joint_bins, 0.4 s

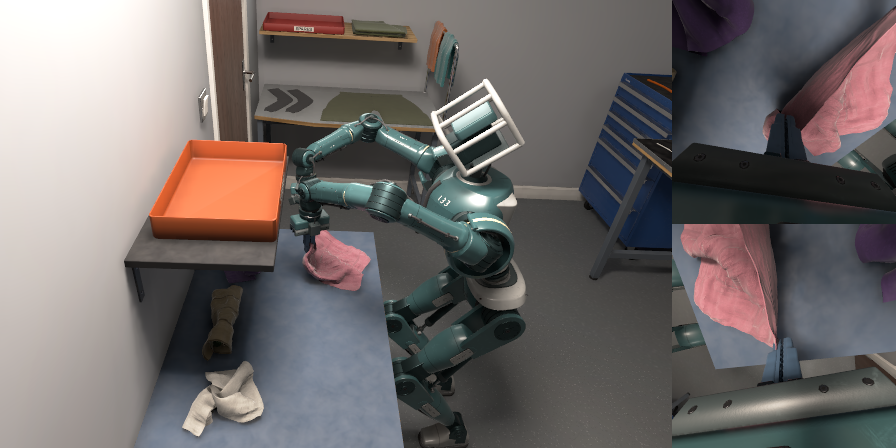R joints 107 35 -109 83 -61 81 -48, 502 -153 104, -15 20 -97, 99 2 -15, 2. L joints 121 7 -128 79 -50 68 168, 504 36 111, 1 1 -100, -91 -42 -1, 2. Torso joints 254. Base. Camera 494 1252 1028, -5 -83 -56, -100 2 6

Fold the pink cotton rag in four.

111 103 123 75 130 133 101 0 104 114 122 87 128 130 124 1 128 128 128 128
